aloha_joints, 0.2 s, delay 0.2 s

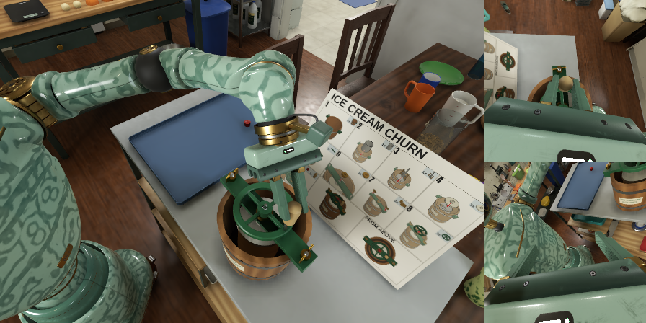R joints 85 58 -26 113 -76 111 -37, 355 -191 347, -15 82 -55, 93 -7 -37, 110. L joints 116 16 -81 52 -97 86 -46, 683 40 282, 32 -55 -77, -86 -51 1, 25. Torso joints 263. Base. Camera 607 -191 686, -4 62 -78, 99 11 4
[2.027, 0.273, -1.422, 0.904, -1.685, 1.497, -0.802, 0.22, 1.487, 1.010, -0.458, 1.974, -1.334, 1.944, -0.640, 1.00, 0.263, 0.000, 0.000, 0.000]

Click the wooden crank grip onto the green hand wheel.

[1.999, 0.305, -1.421, 0.967, -1.693, 1.463, -0.767, 0.00, 1.487, 1.010, -0.458, 1.974, -1.334, 1.944, -0.640, 1.00, 0.263, 0.000, 0.000, 0.000]
